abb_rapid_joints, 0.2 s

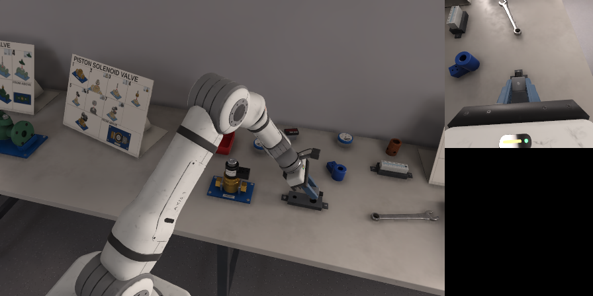R joints 16 44 98 -67 39 -61, 623 -294 61, 11 -63 -77, -99 -17 0, 27. Torso joints 537. Base. Camera -113 -298 849, 68 30 -67, 41 -91 1
MoveAbsJ [15.9,44.0,98.5,-66.5,38.9,-60.9], vmax, fine, tool0;
g_MoveTo 26.7;
Set_torso [536.5];
Set_base [0.0,0.0,0.0];

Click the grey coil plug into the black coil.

MoveAbsJ [13.4,40.0,101.2,-64.5,41.1,-60.2], vmax, fine, tool0;
g_MoveTo 0.3;
Set_base [0.2,0.0,0.0];
